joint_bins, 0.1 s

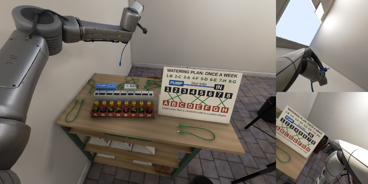R joints 37 134 -43 136 97 -33 36, 451 -490 316, 0 0 -100, 100 0 0, 74, tips 9 -10 133, 17 112 134, 7 47 81, -11 44 71. L joints 101 44 -102 69 8 -45 87, 946 162 466, 80 31 -52, -60 30 -74, 0, tips 18 -40 122, 19 -60 123, 7 -48 67, -11 -46 60. Torso joints 694. Base. Head 10 42. Camera 138 12 599, 73 12 -67, 17 -99 0

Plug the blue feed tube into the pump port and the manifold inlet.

128 128 128 128 128 128 128 181 128 128 128 128 128 128 128 128 128 128 128 128 134 122 124 129 138 115 115 0 128 128 128 128 128 128 128 128 128 128 128 128 128 128 128 128 128 128
